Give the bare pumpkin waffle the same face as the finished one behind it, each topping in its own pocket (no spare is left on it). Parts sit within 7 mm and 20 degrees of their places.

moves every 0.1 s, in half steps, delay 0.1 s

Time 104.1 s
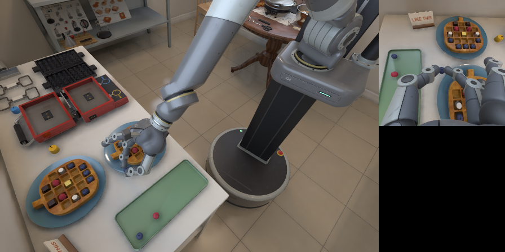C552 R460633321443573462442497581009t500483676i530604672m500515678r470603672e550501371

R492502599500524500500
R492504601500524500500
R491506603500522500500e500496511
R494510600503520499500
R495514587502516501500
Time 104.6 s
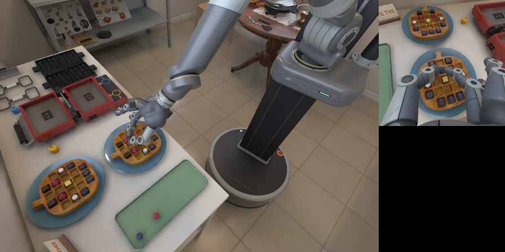C552 R458633347437573475460497592009t500483676i530604672m500515678r470603672e551498375

R495516572500512500500
R497518549500508500500
R499516528
R500510511502502501500
R498504504
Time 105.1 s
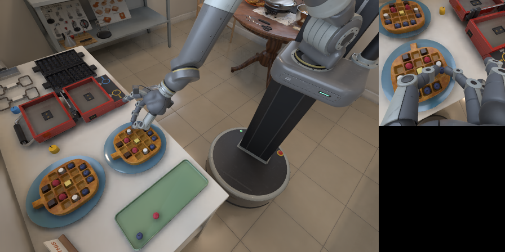C552 R456638367434573482471497596009t500483676i530604672m500515678r470603672e548500379

hold
hold
R502512501
R502524501
R500522500
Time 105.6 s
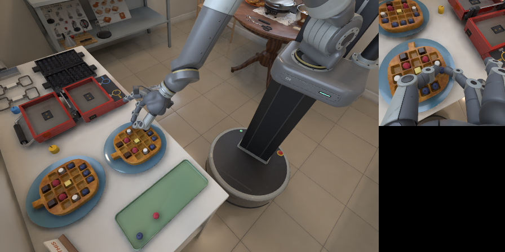C552 R456639368434573483472496596009t500483676i530604672m500515678r470603672e547501378

R500512500498500499500t500504499i500499500m500494498r500499500
Rt500501500m500498500r500499500
R500500500t500499500i500501500m500501500r500501500
Rt500498500i500501500m500502500r500501500
Rt500497500m500503500
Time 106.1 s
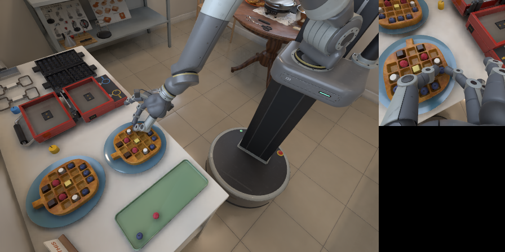C552 R456643368434573483472497596010t500482676i530603672m500516679r470603672e545503378

Rt500497500m500503500
Ri500505497r500505497
Ri500512492r500512492
Ri500515490r500515490
Ri500514490r500514490
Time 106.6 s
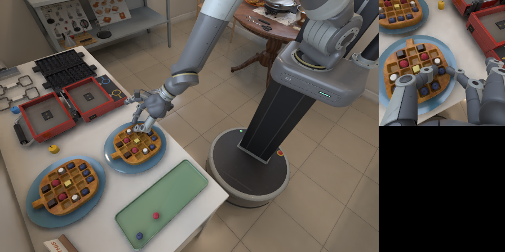C552 R456643368434573483472497596017t500479676i530609669m500519679r470608669e545503378

Ri500509492r500509492
Rr500505495
Ri500504496r500504496
Ri500505496r500505496
hold
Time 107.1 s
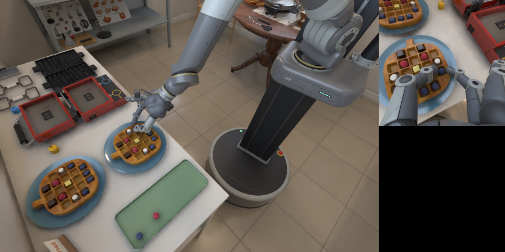C552 R456643368434573483472497596017t500479676i530619662m500520679r470619662e545503378

R500498500i500505496r500505496
R500486500i500502498r500502498
R502470501t500497499m500503499
R504452500t500488499m500511499r500501499
R512438498t500480500i500503497m500519500
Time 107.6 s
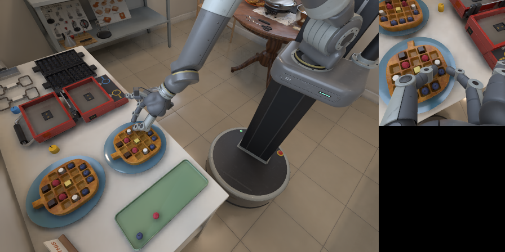C552 R456639368434573483472497596018t500478676i530623659m500520678r470623659e547501379

R529428493499502502500t500480500i500503497m500519500r500503497
R549424488498504504500e570440495
R565434484497504503500t500493500e576444489
R578448481497502503500
R586460482497504503500i500504496
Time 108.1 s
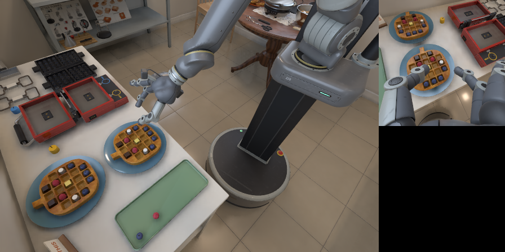C552 R464622366432572483474497596059t500458676i530622659m500540678r470623659e563486380

R588466483497504503500
R579476484498502504500
R567484485498502504500
R549490488
R532494492
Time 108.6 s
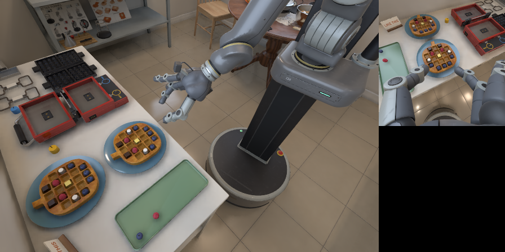C552 R487612362430569483476500597061t500457676i530622659m500542678r470622659e582476379

R515498496
R503500499
hold
hold
hold
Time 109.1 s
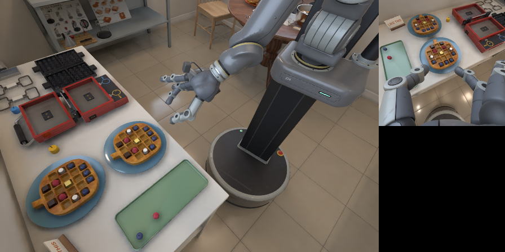C552 R493611360429568483477500597061t500457676i530622659m500542678r470622659e585475379

hold
hold
hold
hold
hold
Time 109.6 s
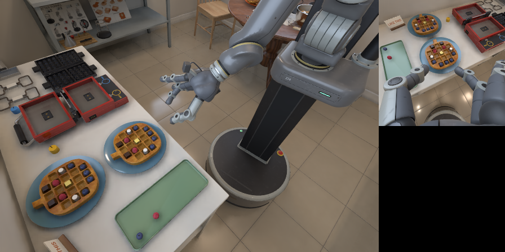C552 R493611360429569483476500597061t500457676i530622659m500542678r470622659e585475379

hold
hold
hold
hold
hold
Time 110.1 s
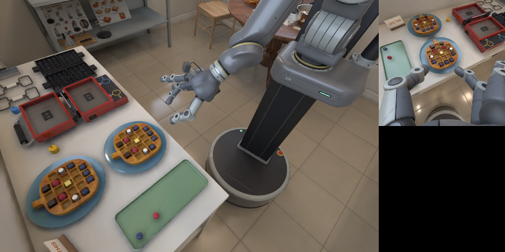C552 R493611360429569483476500597061t500457676i530622659m500542678r470622659e585475379

done
